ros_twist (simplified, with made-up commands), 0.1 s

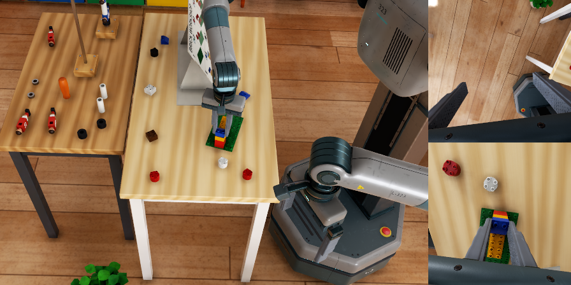R 538 -178 86, 0 0 -100, 74 -68 0, 30. L 635 370 403, 0 0 -100, 0 -100 0, 128. Base. Camera 1077 725 1365, -31 -53 -79, -89 44 5

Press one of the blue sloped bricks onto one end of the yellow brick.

right_twist: {linear: {x: -0.001, y: -0.002, z: 0.051}, angular: {x: 0.00, y: 0.00, z: 0.00}}
right_gripper: {position: 0.000}
left_twist: {linear: {x: -0.003, y: 0.000, z: 0.002}, angular: {x: 0.00, y: 0.00, z: 0.00}}
left_gripper: {position: 0.128}
cmd_vel: {linear: {x: 0.000, y: 0.000}, angular: {z: 0.00}}
